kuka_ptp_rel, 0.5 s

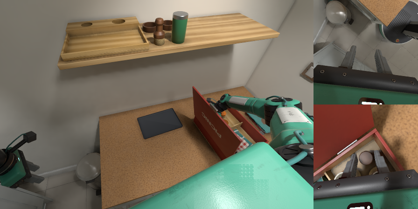R joints 42 56 -81 43 133 -50 -105, 550 -585 86, 22 42 -88, 89 -45 1, 39. L joints 54 67 -68 126 74 -82 -13, 446 288 368, 4 -11 -99, -94 -35 1, 44. Torso joints 927. Base. Head -24 48. Camera 128 -33 916, 61 -27 -75, -41 -91 0

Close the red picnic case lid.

R: PTP_REL {A1 7.80, A2 15.94, A3 -5.61, A4 21.33, A5 -5.16, A6 3.49, A7 21.07}
L: PTP_REL {A1 -0.04, A2 -0.04, A3 -0.03, A4 -0.08, A5 -0.05, A6 0.04, A7 -0.04}
